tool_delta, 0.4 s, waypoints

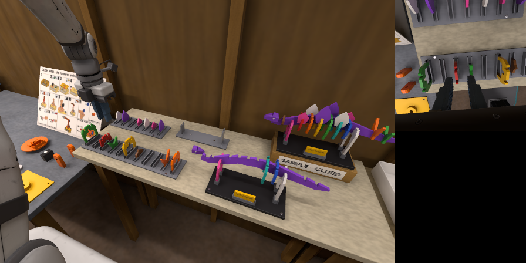R -318 349 539, 0 100 -1, 93 0 -37, 22. Base. Camera 471, 0 61 79, 100 -1 0

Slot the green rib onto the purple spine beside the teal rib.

R499423520501500500500 B500500500
